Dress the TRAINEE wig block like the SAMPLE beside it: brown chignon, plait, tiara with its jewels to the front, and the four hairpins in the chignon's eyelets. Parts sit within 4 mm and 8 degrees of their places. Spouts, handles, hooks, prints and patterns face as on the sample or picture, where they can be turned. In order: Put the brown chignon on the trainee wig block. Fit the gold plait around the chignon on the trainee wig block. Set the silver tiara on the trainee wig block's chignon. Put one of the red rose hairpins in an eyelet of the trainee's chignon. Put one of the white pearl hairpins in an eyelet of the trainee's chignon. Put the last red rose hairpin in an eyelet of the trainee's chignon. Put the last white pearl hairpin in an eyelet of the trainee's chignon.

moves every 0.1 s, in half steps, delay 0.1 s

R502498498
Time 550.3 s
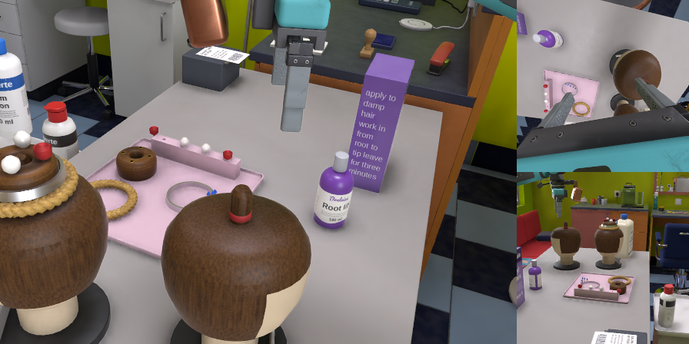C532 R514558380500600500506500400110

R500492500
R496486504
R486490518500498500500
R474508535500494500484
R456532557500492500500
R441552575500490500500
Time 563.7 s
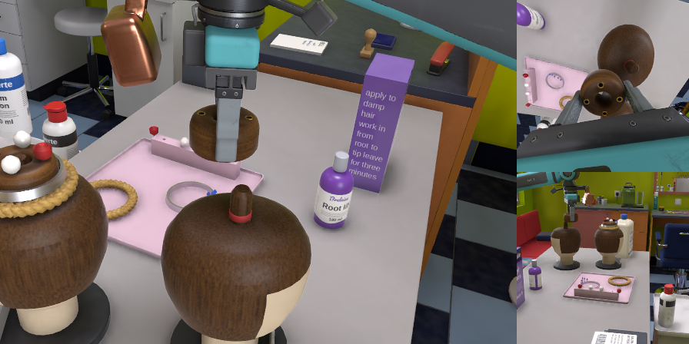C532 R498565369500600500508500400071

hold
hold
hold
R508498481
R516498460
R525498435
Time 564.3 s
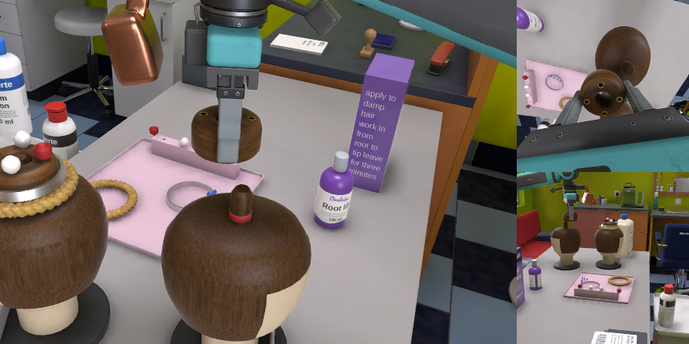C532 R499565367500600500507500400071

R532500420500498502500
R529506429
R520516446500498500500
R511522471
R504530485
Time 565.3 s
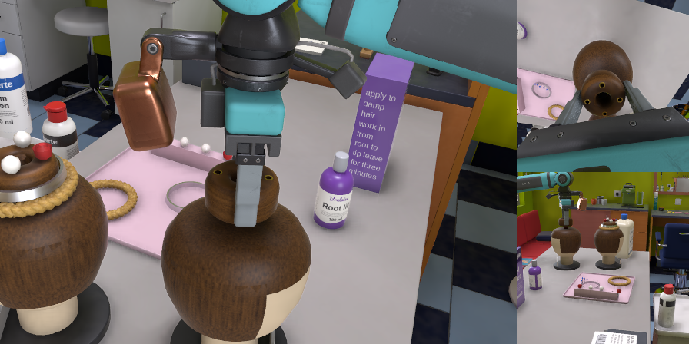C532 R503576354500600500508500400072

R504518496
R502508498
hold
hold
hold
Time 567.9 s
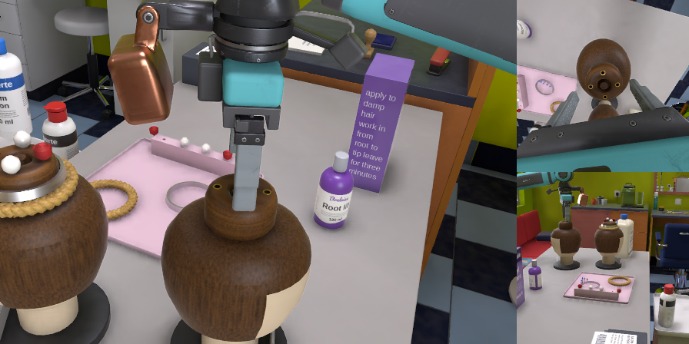C532 R502566357500600500509500400091

R437490593500500500460
R427500608500500500465
R424512615
R425526612
R427542610
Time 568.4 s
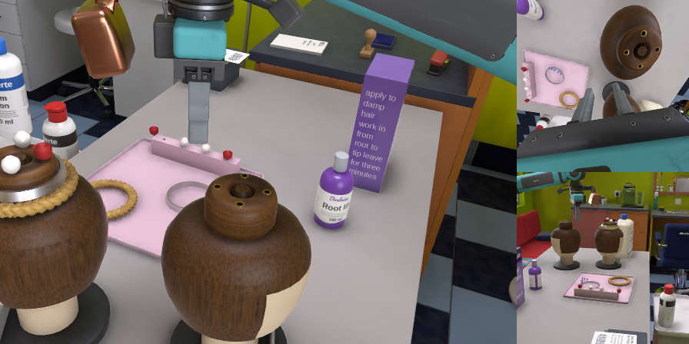C532 R487567378500600499509499400034

R431556604
R432568600
R434576595
R435580593
R435580593
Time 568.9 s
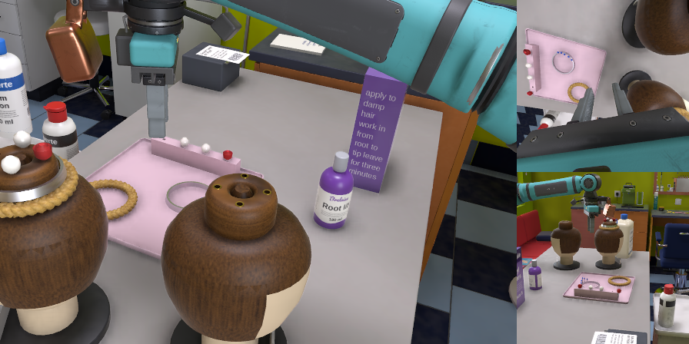C532 R472580398501600499509499400034

R437580593
R437580593
R438580595
R436580595
R435580593
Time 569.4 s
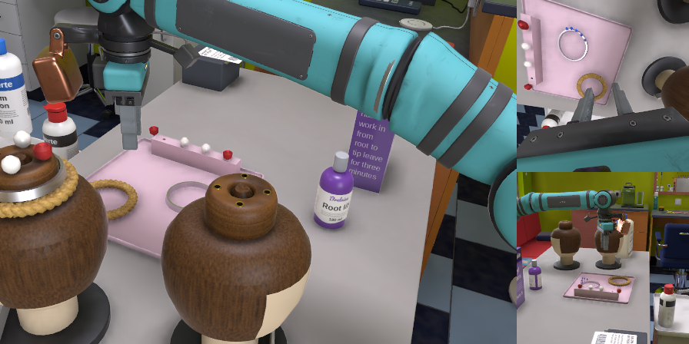C532 R459597418501600500509499400034

R435580593
R437578591
R444578580
R457576567
R472564541
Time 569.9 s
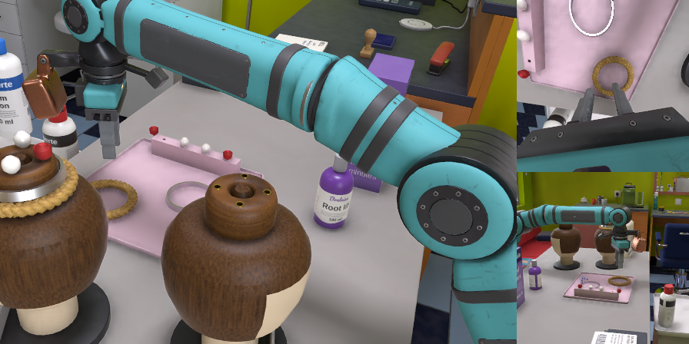C532 R446614436501600499508499400034

R486548522
R497530506
R500516500
hold
hold
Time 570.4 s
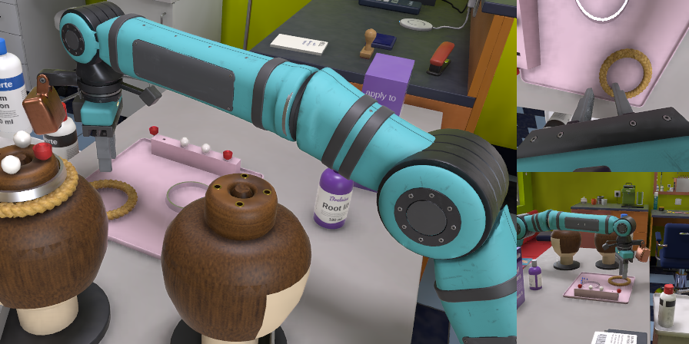C532 R444621439500600500509500400034

R502498498
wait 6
R502514496
R502534496500500502500
R502552498
R504556498
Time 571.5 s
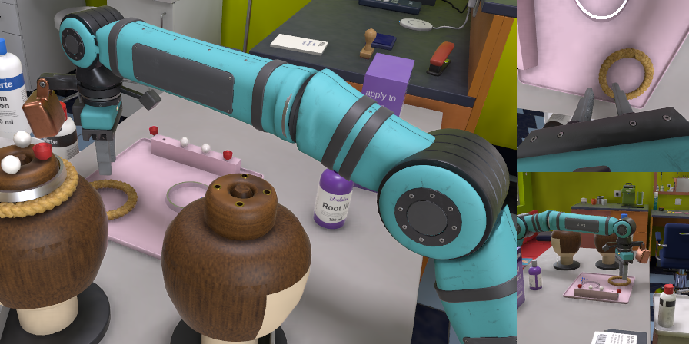C532 R444625438500600500509500400034

R504544500
R502528498
R502510498
hold
hold
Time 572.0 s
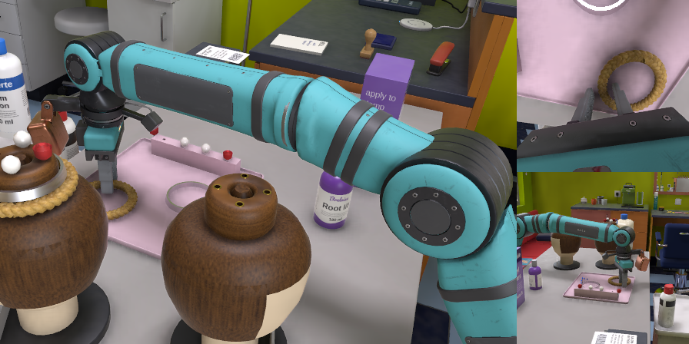C532 R444633438500600500509500400034

R502496498500500500481
hold
hold
hold
hold
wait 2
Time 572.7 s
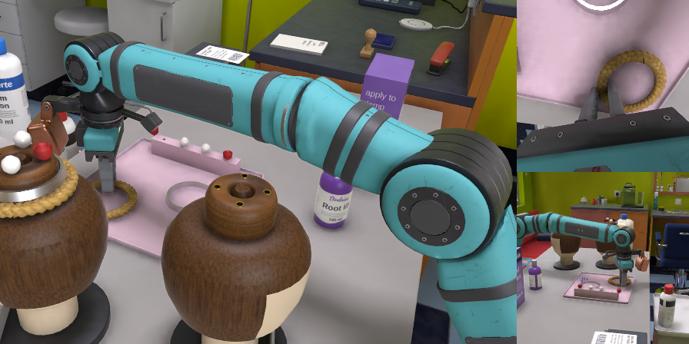C532 R444633438500600500509500400018

hold
R502478500
R504454498
R506418495502500500500
R511394487
R525380469504500502500
R541382449508500501500
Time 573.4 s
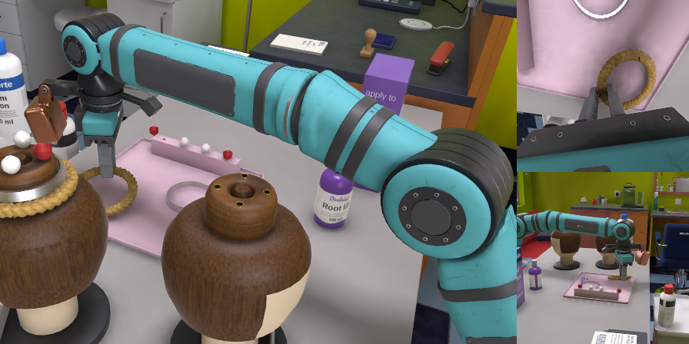C532 R445620438500600500509500400018

R557388430510502501500
R566398417512502501500
R569404412512502501500
R569406412512502501500
R569406412512502501500
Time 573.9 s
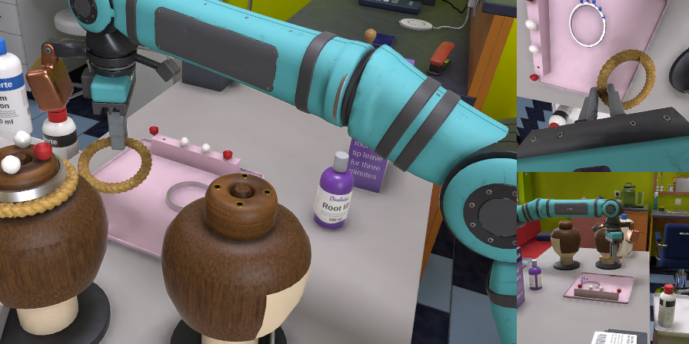C532 R456599423499600508508508401018

R571408412512502501500
R571408410512502501500
R571406410512502501500
R571406412510502501500
R571406412510502501500
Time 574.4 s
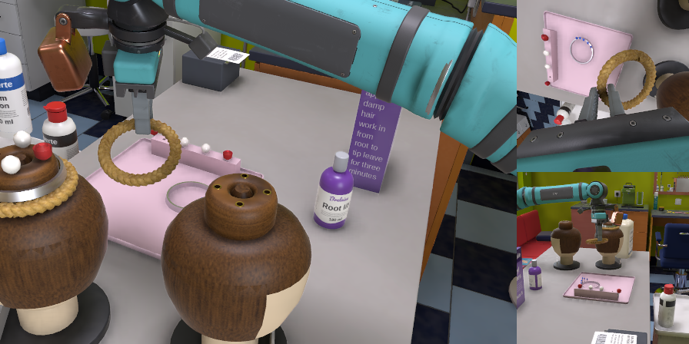C532 R470581406498599517506517402018

R571406412512502499500
R571406410512502499500
R571408410512502501500
R571410410512502501500
R574422404512502501500
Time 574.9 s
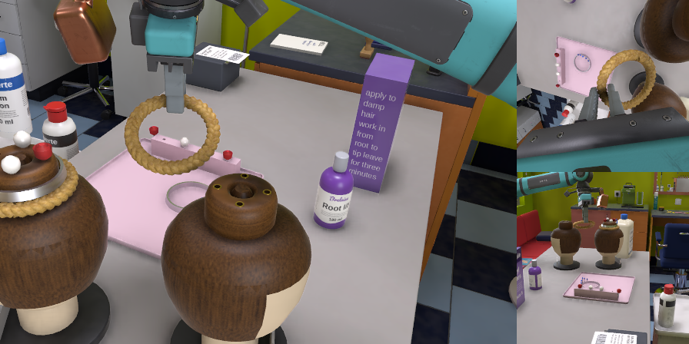C532 R484563388498597525505525403018

R578440401512502501500
R578468401512502501500
R575492410512502501500
R559508429
R539514450506500499500
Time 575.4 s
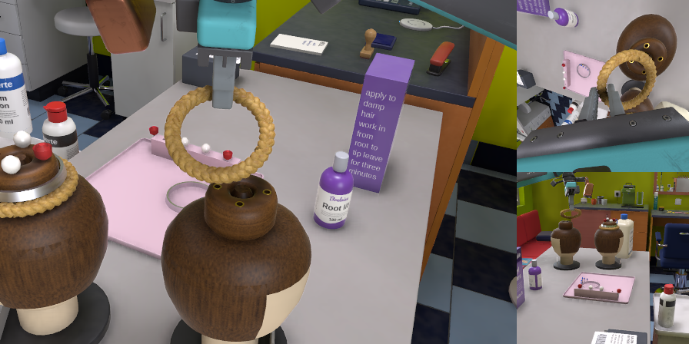C532 R499554369498594534503534406018

R523512471
R512508483
hold
hold
hold
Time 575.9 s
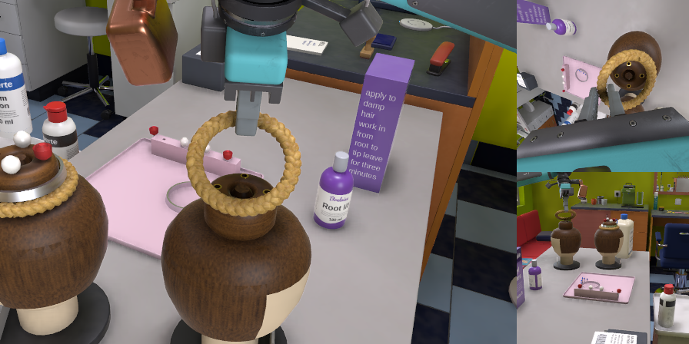C532 R503556364499594535504535407018

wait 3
R502498500
hold
hold
R504506498492500501500
R504512498482500500500
R504522496478500500500
R502528498478502500500
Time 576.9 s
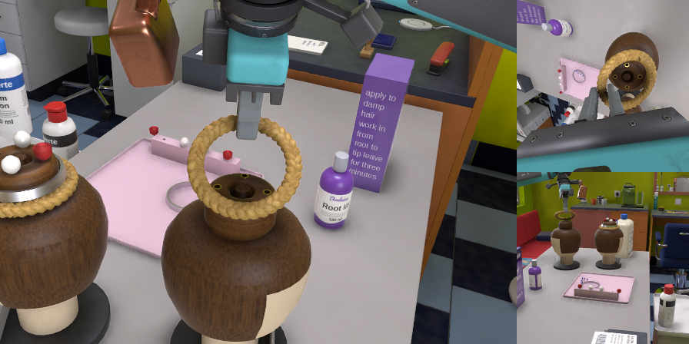C532 R503558364499596529504529404018

R502540498486502499500
R504546500
R504546502
R502538502
R502526502
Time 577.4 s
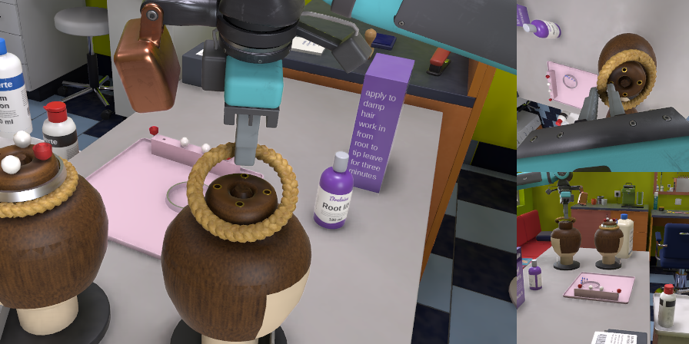C532 R503567364499597523503523403018

R500516502
hold
hold
hold
hold
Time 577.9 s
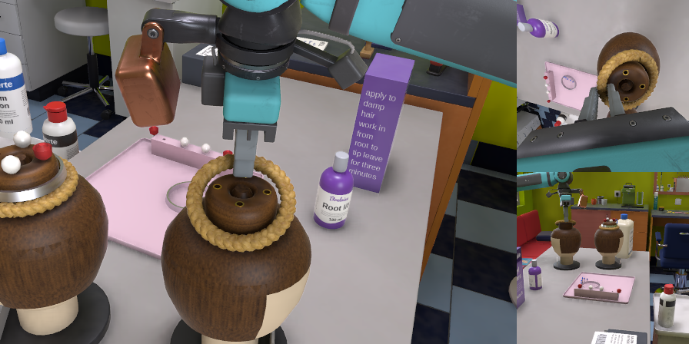C532 R503569365499597523503523403018

R504498498500500500510
hold
hold
hold
hold
hold
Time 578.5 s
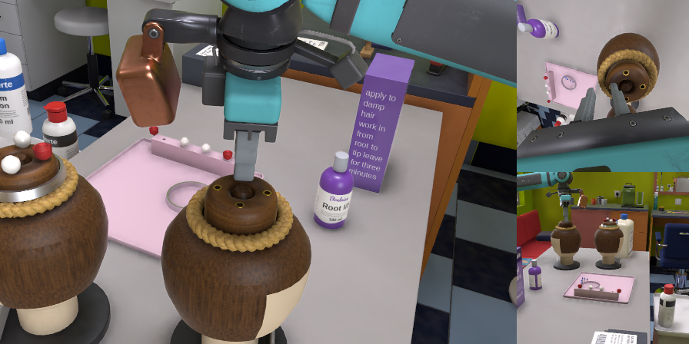C532 R503569364499597523503523403028

R500482502
R499468506
R494460523498502500500
R489466545496504500500
R480480579494506501500
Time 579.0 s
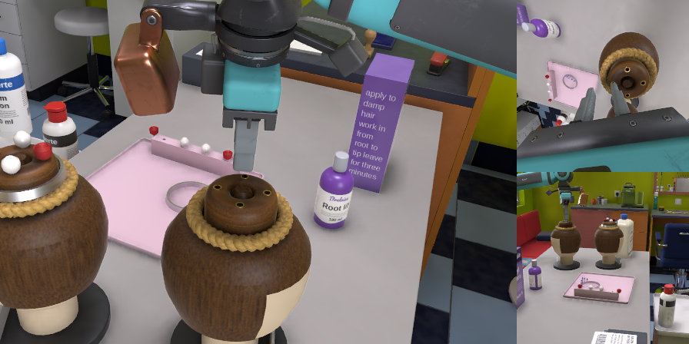C532 R502565366499598522503522403028

R473494603492508501540
R466516618492510501540
R466536620490512501540
R470560614492512501540
R473578605490512501537
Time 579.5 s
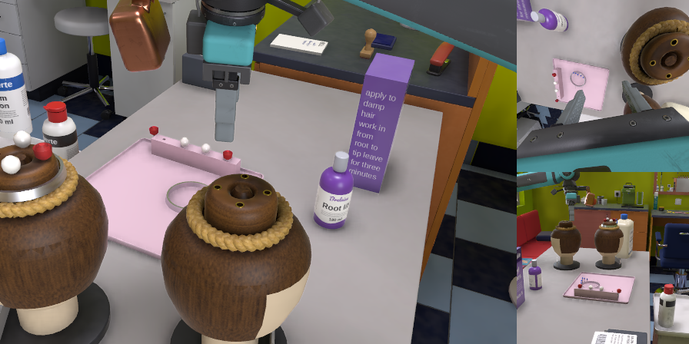C532 R496567387500599516496516401081

R474590597492512501500
R474594593492512501500
R474596593492512501500
R474596593492512501500
R474596593490512501500
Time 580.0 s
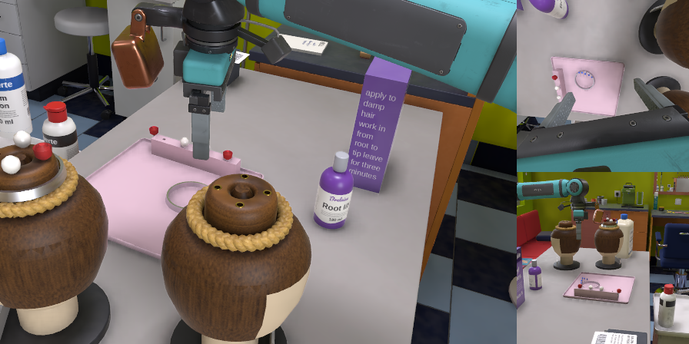C532 R490586408501600509488509401107

R474596593490512501500
R474596593490512503500
R473596591492512503500
R478592579494510503500
R482586562494508503500
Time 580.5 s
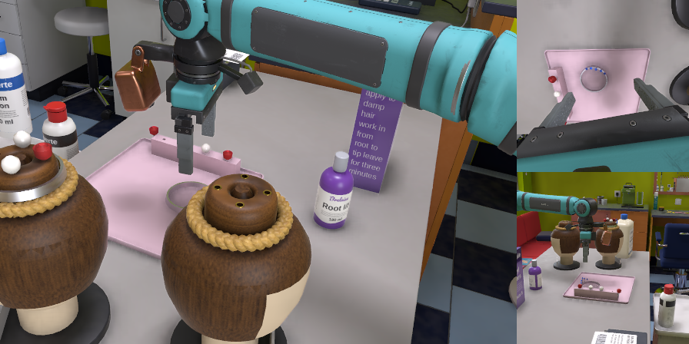C532 R484606427501600502479502402107

R490570539
R496552521
R499532508
R502516500
hold
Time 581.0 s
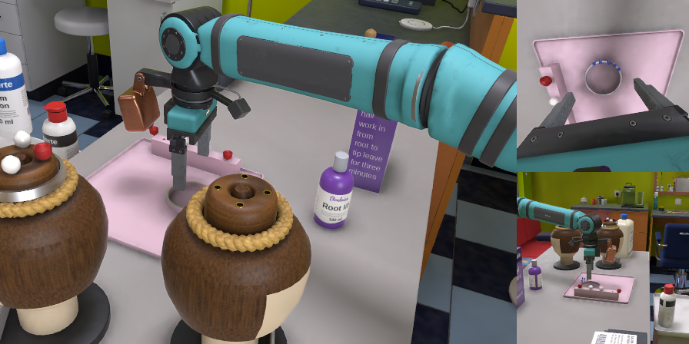C532 R482619434500600500477500403107

R502500498
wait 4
R502496498
hold
R502496496
hold
hold
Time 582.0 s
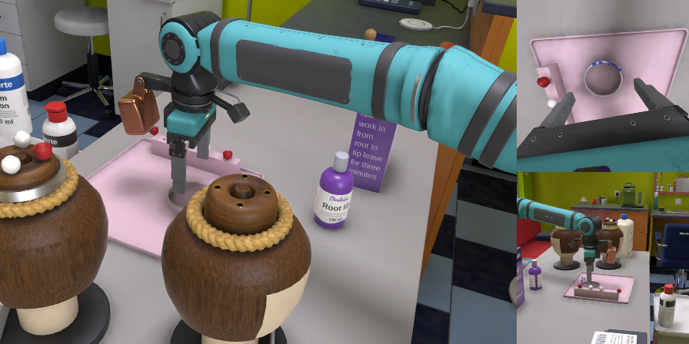C532 R482620434500600500477500403107

hold
hold
R502510500
R502526500
R502546500
R502556498
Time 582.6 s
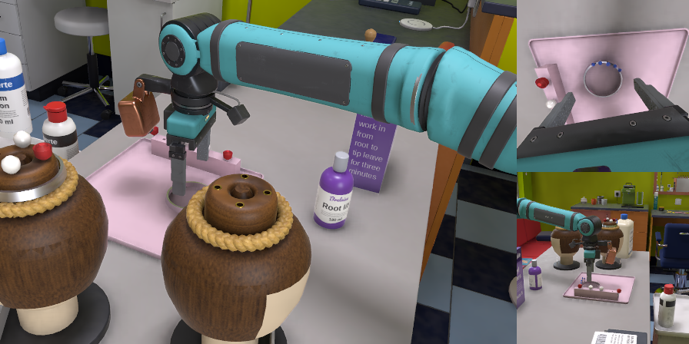C532 R482622434500600500477500403107

R502552498
R502544498
R502528498
R502516498
R502506498
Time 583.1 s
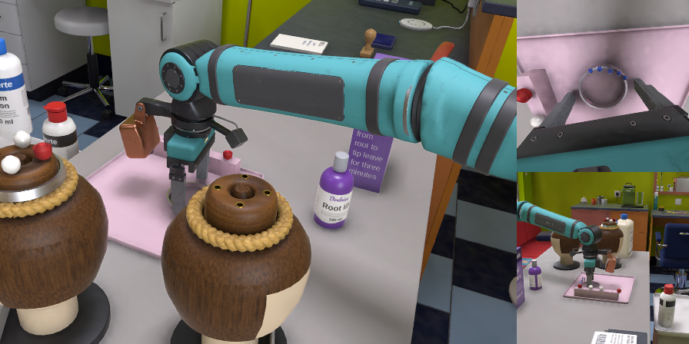C532 R482632434500600500477500403107

hold
hold
R502498500500500500479
hold
hold
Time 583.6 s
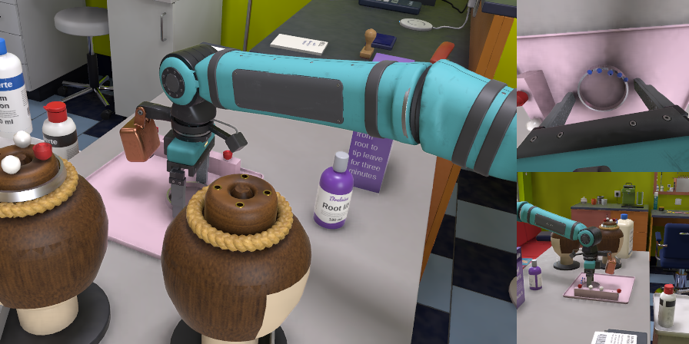C532 R482633434500600500477500403091

R502496498
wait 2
R502476498
R504452498
R503414494
R506386483500496500500
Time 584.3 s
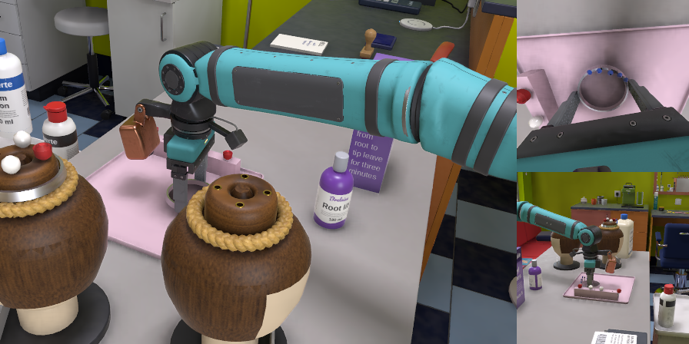C532 R482629434500600500477500403088

R512372461500490500500
R519372434500484500500
R525380413502480500500
R528386401500476500500
R529390394500474500500
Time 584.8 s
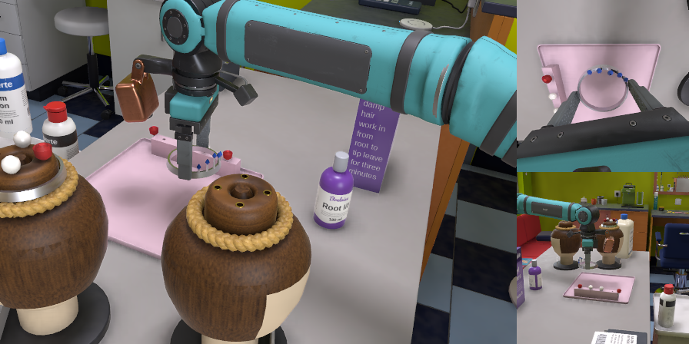C532 R484605423500600500485500401088

R531392394500474500500
R531392392500474500500
R531392392500474500500
R531392392500474500500
R531396390498474500500
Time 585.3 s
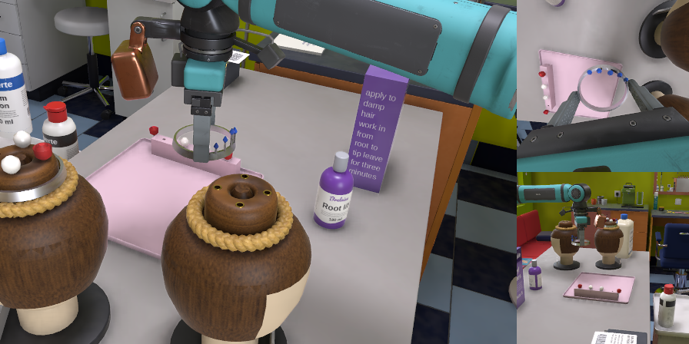C532 R490583402500600501504501400088

R532404384498472500500
R535416378498472498500
R538436369500470498500
R540456363500472500500
R538480363500472500500
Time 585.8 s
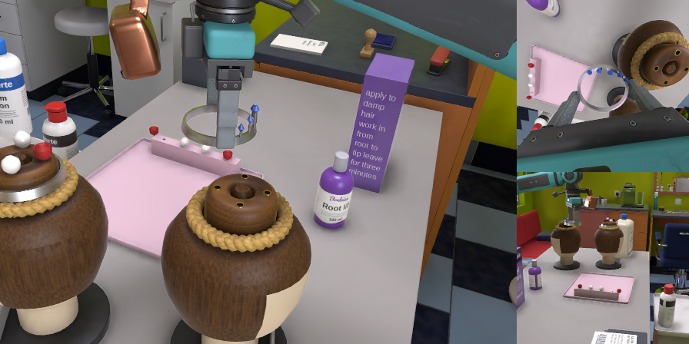C532 R497566378500600501524501403088

R535498372498476500500
R528510399498480500500
R521512427498486500500
R513510456
R508506477
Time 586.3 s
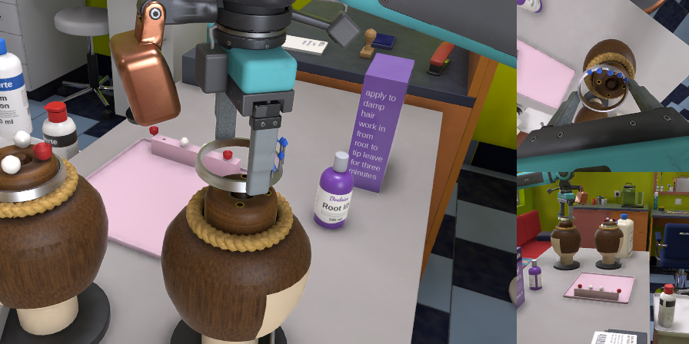C532 R503566356500600501538501407088

R505502489500498500500
hold
hold
hold
hold
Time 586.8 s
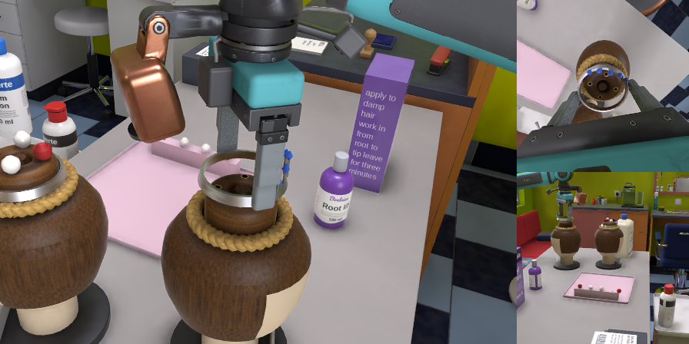C532 R503567355500600500539500408088

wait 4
R502510500
R504522500500502500500
R504534500
R504536500
R502534500
R502530498
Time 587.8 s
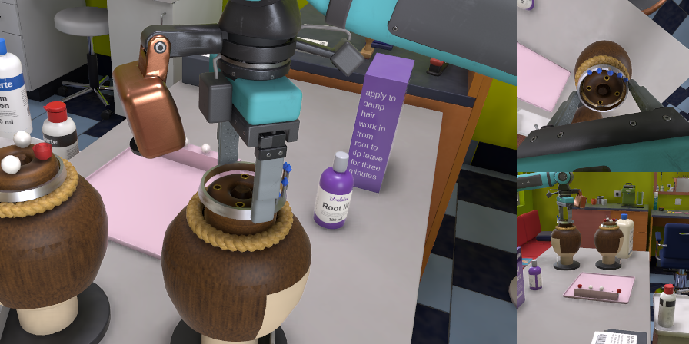C532 R504573355500600500538500408088

R502520498
R502512498
hold
hold
R502500500500500500515
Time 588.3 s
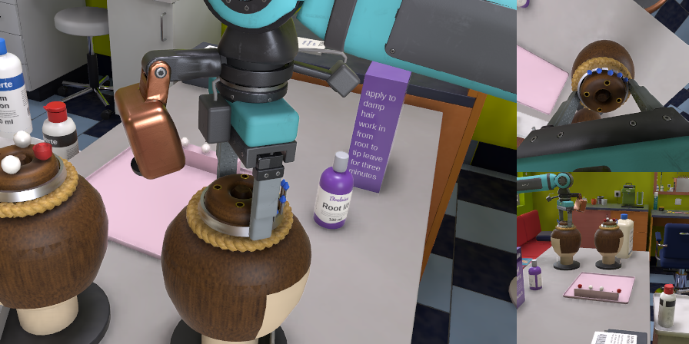C532 R504576355500600500538500408088

hold
hold
hold
hold
hold
R502478498
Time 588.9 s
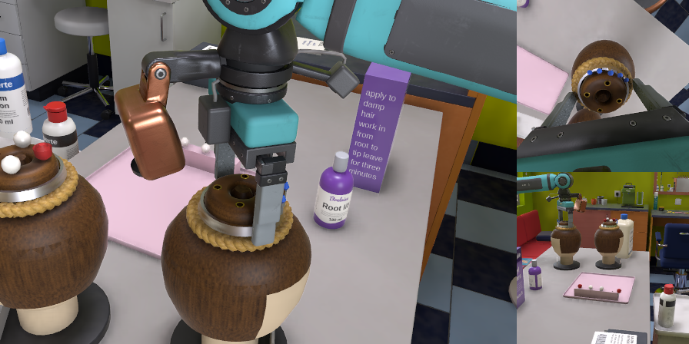C532 R504576355500600500538500408103

R502456500
R502428500
R499416506
R493426525498502502500
R483448550498504504460
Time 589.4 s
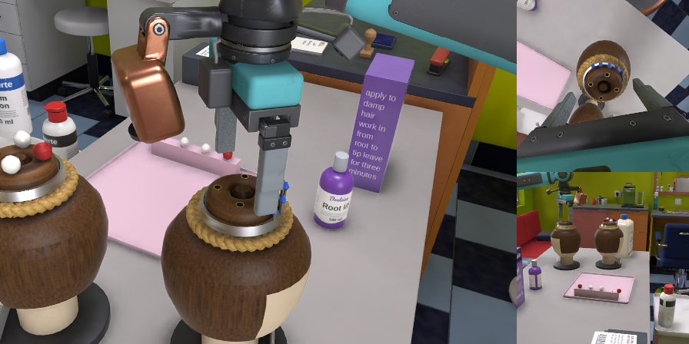C532 R503564356500600500538500408103

R471474586497508506460
R460494613497512508460
R453514628497514510463
R452532634497514510500
R452546632499512510500
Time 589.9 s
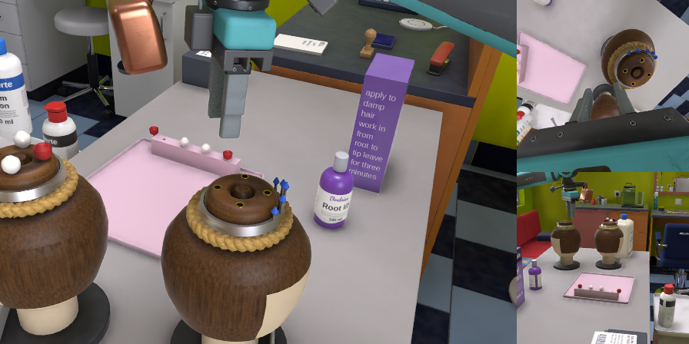C532 R496563374495600498532499405032

R453554630499514510500
R453558628499514512500
R453560628499514512500
R453560628499514512500
R453560628499514510500
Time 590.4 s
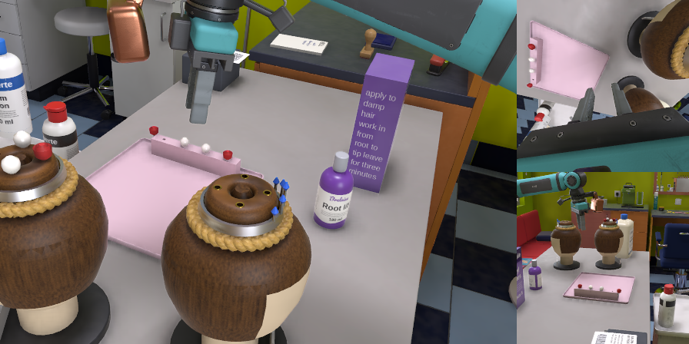C532 R484575403487599497522500402032

R453560628499514510500
R453560628499512512500
R453560628499512512500
R453560628499514512500
R453560628501514512500
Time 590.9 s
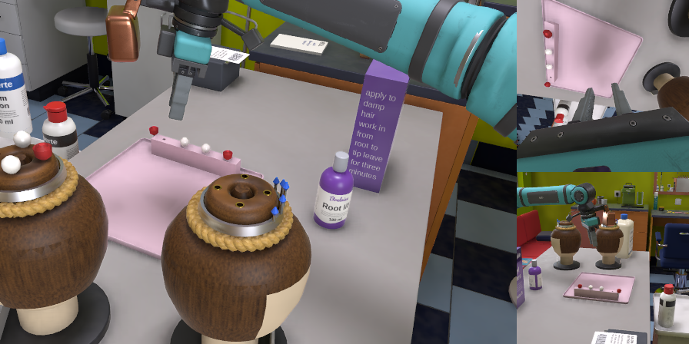C532 R474588430479598497513499401032

R453560628501514512500
R453558628501514512500
R453558628501514512500
R453560628501514512500
R455560625501512510500
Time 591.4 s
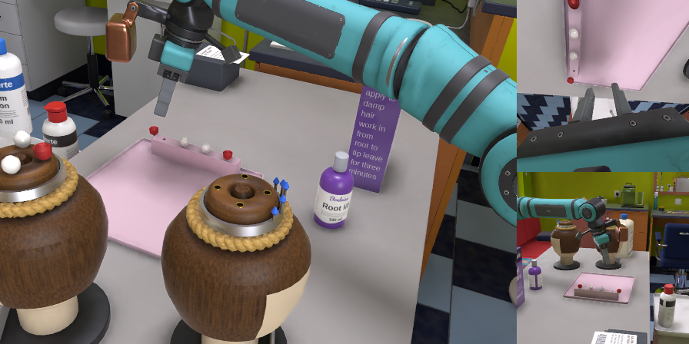C532 R465600453472596499504500400032

R460560615501512510500
R466560598501510508500
R477556565501508506500
R488548535
R495532513
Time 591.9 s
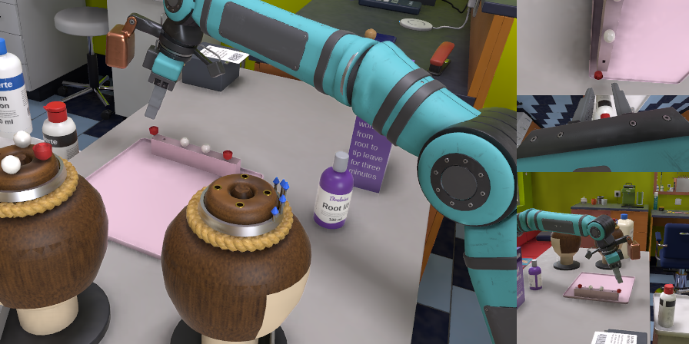C532 R457612474467594501496500400032

R500518502
R502508500
hold
hold
hold
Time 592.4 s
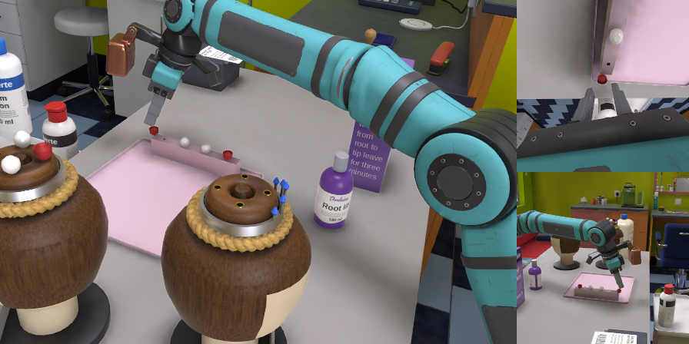C532 R457616475466594501496500400032

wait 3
R502494496
hold
hold
R502496498
hold
hold
R502510498500500502500
R502522498
R502532498
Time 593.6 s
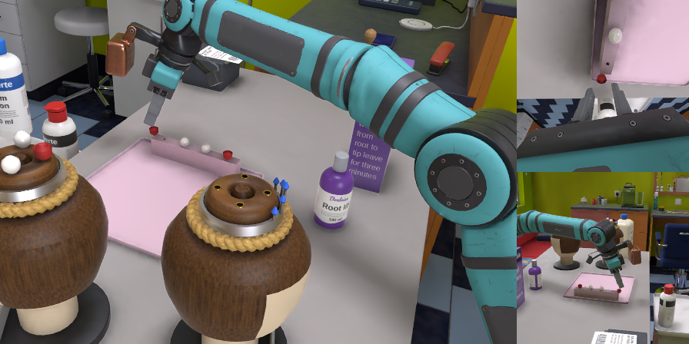C532 R457617475466594501496500400032

R502530500
R502522498
R502512498
hold
hold
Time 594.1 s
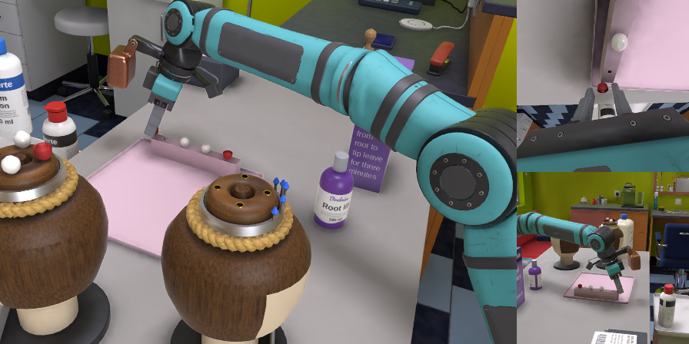C532 R457622475466594501496500400032

hold
R502496498500500500482
hold
hold
hold
